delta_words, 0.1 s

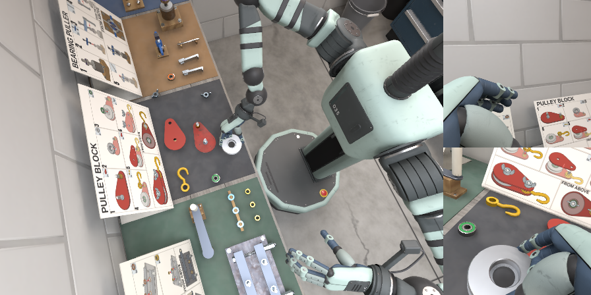R 44 890 296, 9 86 -50, -99 1 -17, 48, tips 12 -3 105, 12 79 106, 5 36 56, -8 34 51. L 184 552 -33, -54 52 66, 84 41 37, 81, tips 13 10 103, 18 -89 104, 3 -89 105, -11 -90 102. Base. Camera 957, 1 95 30, 100 -1 0

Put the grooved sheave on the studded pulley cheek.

R left 42 up 2 away 13 cw 14 close 15t501515502i501485501m500500499r500500498 L left 1 down 1 tipaway 0
